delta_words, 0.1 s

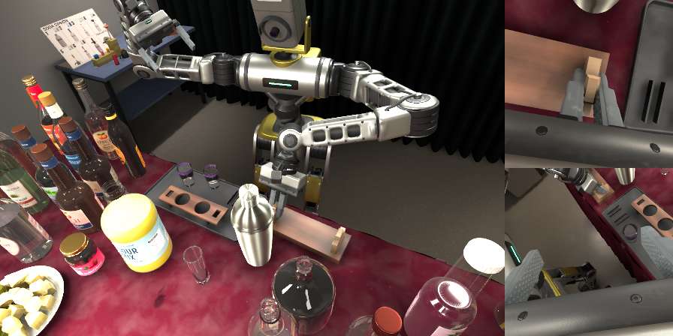R -248 330 827, 59 58 -57, -77 20 -60, 110. L 4 649 519, -23 91 -35, -84 0 55, 11. Base. Camera 694, -6 68 73, 100 9 0

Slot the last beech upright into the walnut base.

R left 1 near 4 tipaway 0 L down 11 tipaway 1 tipright 1 close 11 B500500500
